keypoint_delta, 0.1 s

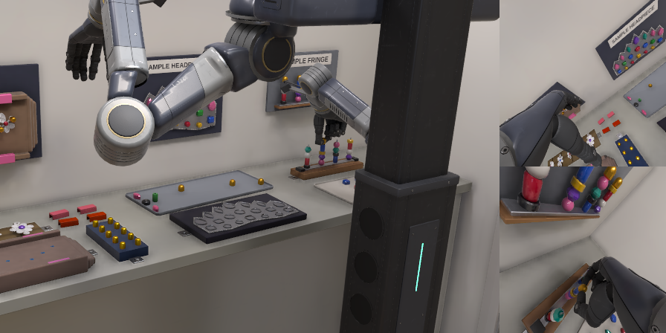R 237 532 1852, 2 100 4, 53 -4 85, 4, tips 17 33 106, 18 59 108, 7 44 64, -10 40 57, -22 41 52. L -284 285 1377, 0 100 0, 57 0 -82, 96, tips 15 12 123, 21 -106 124, 4 -106 125, -13 -107 122, -28 -104 102. Base. Camera 1434, 2 31 95, 100 -6 0

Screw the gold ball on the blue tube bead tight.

R496499500497501500511500500t500498500i500502500m500500501r500500501l500500501 L499500500 B500500500
